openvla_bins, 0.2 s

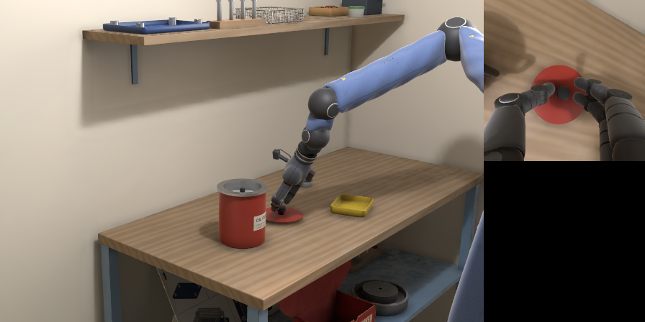R 114 118 1978, -34 71 62, 46 -45 77, 34, tips 0 -29 176, 15 27 178, -15 28 178. Base. Camera 708, 1 -96 -27

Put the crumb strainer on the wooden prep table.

128 100 119 128 122 125 56 128 128 128 128 128 128 128 128 128 128 128 128
